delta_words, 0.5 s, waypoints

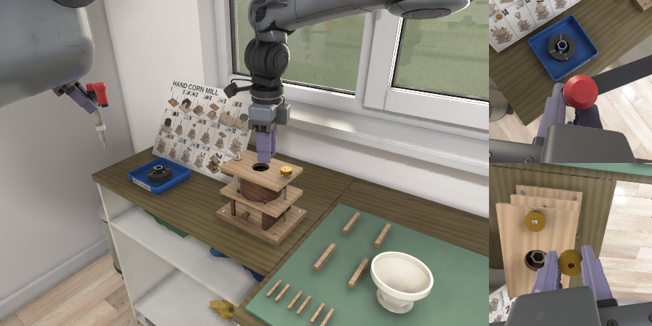R 38 356 682, 0 100 0, -36 0 -93, 26. L -438 322 929, 57 82 7, 12 0 -99, 15. Base. Camera 1366, -1 49 87, 100 3 0

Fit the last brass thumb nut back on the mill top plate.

R left 58 up 1 away 98 ccw 36 close 26 L up 1 tipaway 0 close 15 B500500500
